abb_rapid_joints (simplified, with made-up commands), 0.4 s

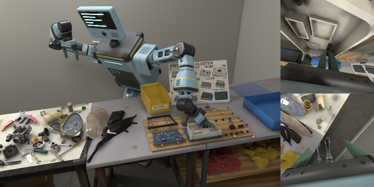R joints 149 40 -71 108 -57 115 -100, 393 -180 376, 0 0 -100, 0 -100 0, 110. L joints 10 119 -37 95 -94 65 -35, 221 746 48, -50 50 -71, -70 -71 0, 8. Torso joints 327. Base. Camera 1243 1065 792, -70 -55 -46, -59 81 -7
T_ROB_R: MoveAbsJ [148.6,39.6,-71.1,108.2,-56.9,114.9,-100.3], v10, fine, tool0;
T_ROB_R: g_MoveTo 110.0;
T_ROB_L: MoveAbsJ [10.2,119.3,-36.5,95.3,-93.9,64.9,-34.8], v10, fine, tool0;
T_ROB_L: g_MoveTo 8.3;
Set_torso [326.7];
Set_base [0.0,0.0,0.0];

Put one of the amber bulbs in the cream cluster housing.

T_ROB_L: MoveAbsJ [9.9,119.0,-36.4,95.1,-94.2,64.7,-34.6], v10, fine, tool0;
T_ROB_L: g_MoveTo 5.4;
Set_base [0.0,0.1,0.0];
